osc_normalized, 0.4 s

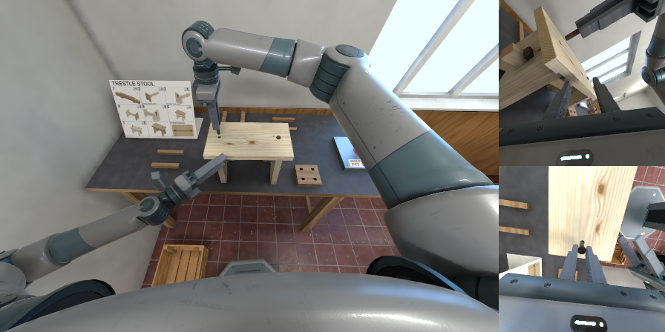R 627 85 287, 0 0 -100, -100 10 0, 18. L 498 71 226, 66 -75 0, -26 -23 94, 50. Base. Head -4 54. Camera 129 -3 699, 58 -4 -81, -7 -100 0

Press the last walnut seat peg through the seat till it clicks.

[-0.001, -0.004, -0.008, 0.000, 0.000, 0.000, 1.00, 0.000, 0.000, 0.000, 0.000, 0.000, 0.000, 0.22, 0.000, 0.000, 0.000, 0.000, 0.000]
